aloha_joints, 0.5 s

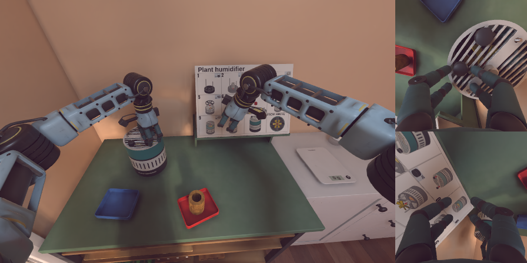R joints 102 6 -94 58 -85 65 58, 632 55 1086, 37 31 -88, -93 14 -34, 32, tips 19 -24 131, 19 24 131, -19 24 131, -19 -24 131. L joints 82 54 -73 82 -96 99 82, 537 333 1014, 1 0 -100, 57 82 0, 33, tips 18 25 131, 19 -25 131, -19 -25 131, -19 25 131. Torso joints 715. Base. Head 16 39. Camera 137 25 1426, 75 22 -63, 28 -96 0
[1.440, 0.947, -1.280, 1.436, -1.677, 1.735, 1.433, 0.30, 0.018, 0.025, 0.131, 0.019, -0.025, 0.131, -0.019, -0.025, 0.131, -0.019, 0.025, 0.131, 1.774, 0.107, -1.644, 1.021, -1.485, 1.141, 1.015, 0.29, 0.019, -0.024, 0.131, 0.019, 0.024, 0.131, -0.019, 0.024, 0.131, -0.019, -0.024, 0.131, 0.715, 0.000, 0.000, 0.000, 0.281, 0.675]

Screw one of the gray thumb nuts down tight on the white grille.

[1.440, 0.947, -1.280, 1.435, -1.677, 1.734, 1.432, 0.18, 0.018, 0.016, 0.131, 0.019, -0.019, 0.130, -0.019, -0.014, 0.131, -0.019, 0.014, 0.130, 1.773, 0.106, -1.644, 1.018, -1.485, 1.141, 1.014, 0.29, 0.019, -0.024, 0.131, 0.019, 0.024, 0.131, -0.019, 0.023, 0.131, -0.019, -0.023, 0.131, 0.715, 0.000, 0.000, -0.001, 0.281, 0.675]
